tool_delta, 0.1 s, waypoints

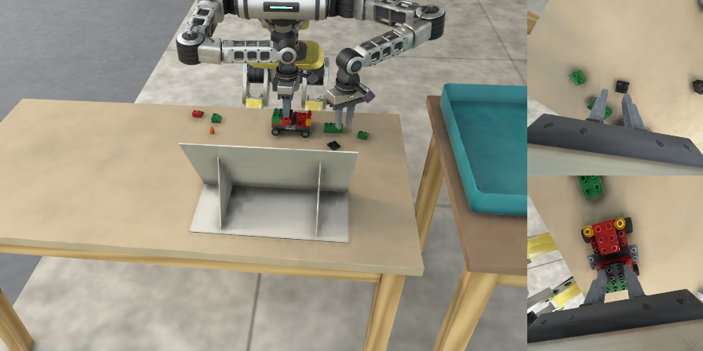R 52 874 1338, 0 100 0, -16 0 -99, 31. L 223 856 1233, 0 100 0, -90 0 -43, 26. Base. Camera 948, -2 65 76, 100 3 0

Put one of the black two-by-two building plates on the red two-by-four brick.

R499500505500499501470 L501500499500500500500 B500500500
